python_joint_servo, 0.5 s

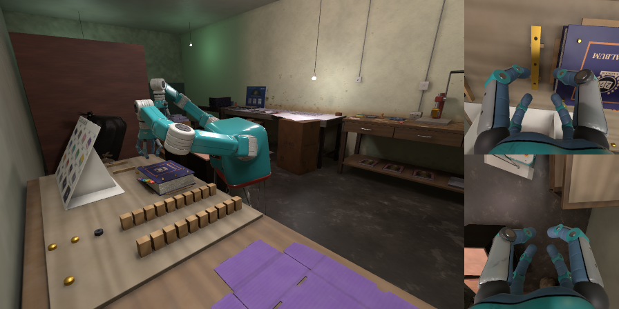R joints 121 80 -71 103 125 -111 85, 389 -291 203, -1 -1 -100, 89 -46 0, 28, tips 0 -21 123, 21 0 123, 0 21 124, -21 0 123. L joints 106 42 -60 88 -76 104 -128, 477 87 106, 1 -6 -100, -94 35 -3, 49, tips 0 31 123, 32 0 123, 0 -31 123, -31 0 123. Torso joints 257. Base. Camera 452 1148 410, -32 -90 -30, -94 34 -1
right.servo_j([2.120, 1.399, -1.246, 1.806, 2.178, -1.945, 1.485])
right.gripper.move(0.028)
right.move_thumb(0.000, -0.021, 0.123)
right.move_index(0.021, 0.000, 0.123)
right.move_middle(0.000, 0.021, 0.124)
right.move_ring(-0.021, 0.000, 0.123)
left.servo_j([1.844, 0.735, -1.043, 1.537, -1.326, 1.814, -2.235])
left.gripper.move(0.049)
left.move_thumb(0.000, 0.031, 0.123)
left.move_index(0.032, 0.000, 0.123)
left.move_middle(0.000, -0.031, 0.123)
left.move_ring(-0.031, 0.000, 0.123)
torso.move(0.257)
base.move(0.000, 0.000, 0.000)

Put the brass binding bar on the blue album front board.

right.servo_j([2.117, 1.397, -1.245, 1.807, 2.178, -1.944, 1.486])
right.move_thumb(0.000, -0.020, 0.123)
right.move_middle(0.000, 0.020, 0.124)
left.servo_j([1.869, 0.671, -1.153, 1.501, -1.327, 1.761, -2.281])
left.move_ring(-0.032, 0.000, 0.123)
